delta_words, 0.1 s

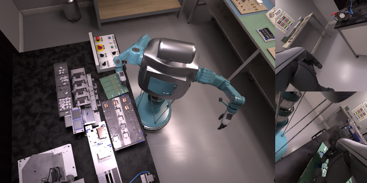R -54 1445 802, -10 99 -10, 44 -5 -90, 8, tips 18 30 106, 18 63 108, 6 44 66. L 657 1222 372, 0 100 0, 29 0 96, 39, tips 15 -10 124, 15 -84 125, 6 -44 74. Base. Camera 1634, 5 89 44, 100 -6 0

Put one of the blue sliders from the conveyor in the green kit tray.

R down 5 tipaway 0 close 8t500503498i500496499m500500500 L right 0 open 1t499501500i500501500m500500500
